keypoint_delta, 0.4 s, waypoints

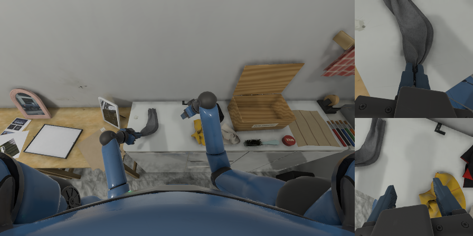R 64 623 421, -24 91 35, 82 0 57, 70. L -242 769 356, 36 82 45, 79 0 -62, 8. Base. Head 0 58. Camera 832, 0 85 53, 100 0 0

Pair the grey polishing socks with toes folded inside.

R500500500 L554461564435541429441541421 B500500500
